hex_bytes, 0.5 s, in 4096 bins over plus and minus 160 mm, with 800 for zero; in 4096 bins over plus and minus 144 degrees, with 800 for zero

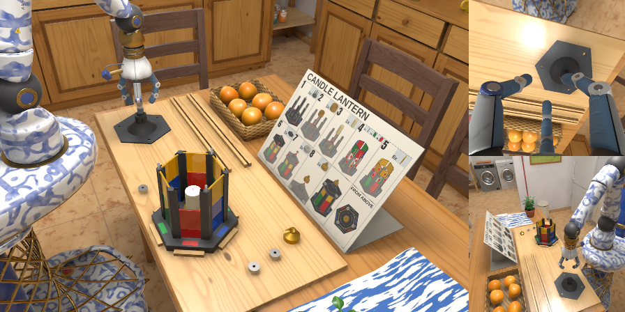R -265 620 1054, 0 100 -2, -16 2 99, 56, tips 0 -35 147, 31 18 147, -31 18 147. Base. Camera 763, 2 61 79, 100 -3 0

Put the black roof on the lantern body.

88FA859B180380183C9C6800800800800800800800800800800800800
